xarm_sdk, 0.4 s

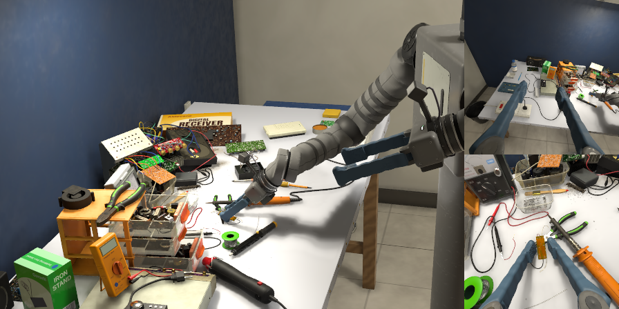R 595 -241 19, 64 -33 -69, -46 -89 0, 26. L 415 449 477, 86 -35 -39, -38 -92 -3, 65. Camera 671 1521 1009, -5 -91 -42, -99 8 -6
right.set_servo_cartesian([595.4, -241.0, 19.4, 179.9, -46.3, -27.5])
right.set_gripper_position(179)
left.set_servo_cartesian([415.3, 449.4, 477.2, -176.2, -67.3, -26.1])
left.set_gripper_position(449)

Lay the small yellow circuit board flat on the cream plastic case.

right.set_servo_cartesian([595.4, -241.0, 19.5, 179.8, -46.3, -27.4])
right.set_gripper_position(91)
left.set_servo_cartesian([415.2, 449.4, 477.3, -176.2, -67.3, -26.1])
